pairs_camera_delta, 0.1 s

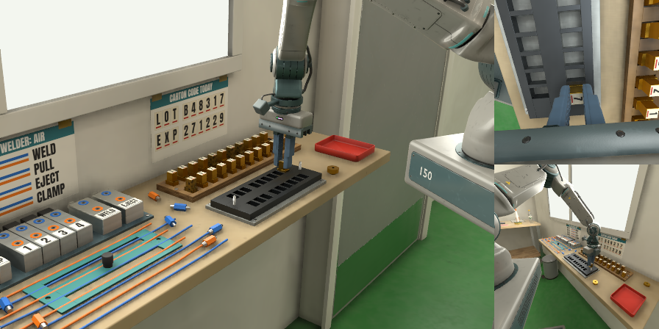R 80 -7 1431, -4 93 37, -80 -25 54, 15. Base. Camera 1329, 3 -93 -37

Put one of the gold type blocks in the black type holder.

position x=+0 y=+4 z=+2 grip=-15 | base forward=+0 left=+0 turn_left=+0.0
